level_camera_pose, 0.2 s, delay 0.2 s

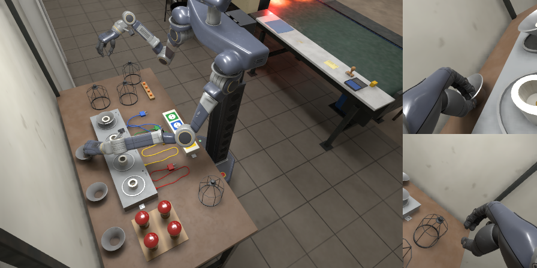R -488 839 1222, -27 94 -21, -75 -34 -57, 20, tips 15 29 124, 24 65 126, 7 64 125, -10 40 66, -21 39 59. L -486 1074 709, -37 93 8, 90 37 -21, 0, tips 15 -39 124, 23 -53 125, 6 -52 125, -10 -42 56, -22 -41 51. Base. Camera 1117, 5 78 62, 100 -6 0
R378710555473594479425466443020t500500500i500500500m500500500r500500500l500500500 L378769427463593508590537479000t500500500i500500500m500500500r500500500l500500500 B500500500

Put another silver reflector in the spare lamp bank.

R378710555473594479425466443021t501500500r500500499 L381761428450586513583551479000t502484494i499506497m500509496r500498499l500499499
